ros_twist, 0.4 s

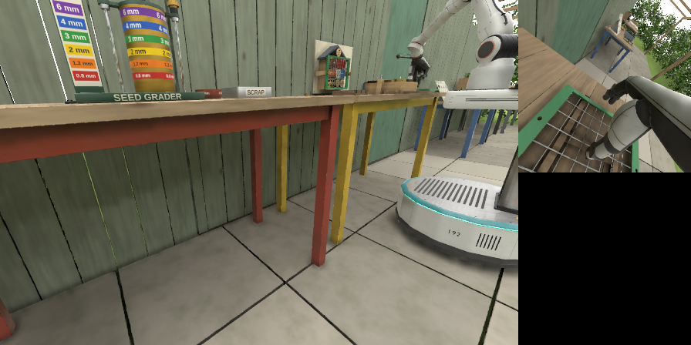R 502 -509 861, 0 -3 -100, -7 -100 3, 124, tips 21 -6 177, 33 139 178, 9 139 178, -14 57 94, -30 55 84. Base. Camera -27 1587 807, 70 -63 -33, -67 -74 -2

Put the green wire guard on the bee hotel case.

twist: {linear: {x: 0.001, y: 0.004, z: -0.076}, angular: {x: -0.02, y: 0.00, z: -0.02}}
gripper: {position: 0.124}
thumb: {thumb_x: 0.000, thumb_y: 0.000, thumb_z: 0.000}
index: {index_x: 0.000, index_y: 0.000, index_z: 0.000}
middle: {middle_x: 0.000, middle_y: 0.000, middle_z: 0.000}
ring: {ring_x: 0.000, ring_y: 0.000, ring_z: 0.000}
little: {little_x: 0.000, little_y: 0.000, little_z: 0.000}
cmd_vel: {linear: {x: 0.000, y: 0.000}, angular: {z: 0.000}}
